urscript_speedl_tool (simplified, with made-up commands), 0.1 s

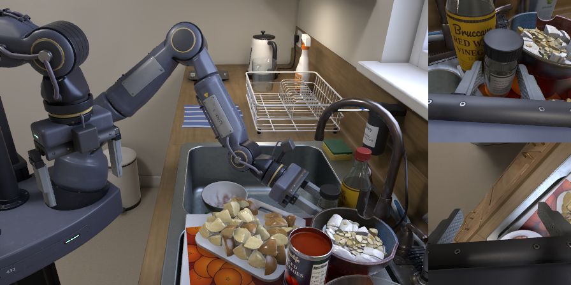R -218 329 496, 0 100 0, 70 0 72, 110. L 254 498 646, 80 34 -50, -53 0 -85, 51. Camera 735, 0 45 89, 100 0 0

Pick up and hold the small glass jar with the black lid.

right: speedl(in_tool([-0.021, 0.029, -0.001, 0.00, 0.00, 0.40]), a=5)
right: rq_move(93)
left: speedl(in_tool([-0.001, 0.006, 0.000, 0.00, 0.00, 0.00]), a=5)
left: rq_move(229)
